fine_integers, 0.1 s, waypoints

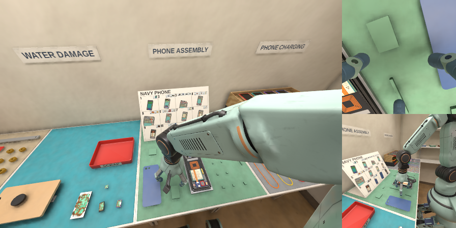R 276 156 46, 0 -1 -100, 78 63 0, 85, tips 0 -51 146, 44 25 147, -44 26 146. Base. Camera 64 196 576, 76 -12 -64, -16 -99 0
27599,15594,4589,13476,28303,-112,8540,0,-5098,14645,4384,2532,14655,-4355,2555,14642,0,0,0

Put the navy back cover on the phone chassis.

25844,19740,4529,17641,25956,-13,8683,0,-5158,14666,4396,2588,14653,-4384,2584,14644,2,1,0
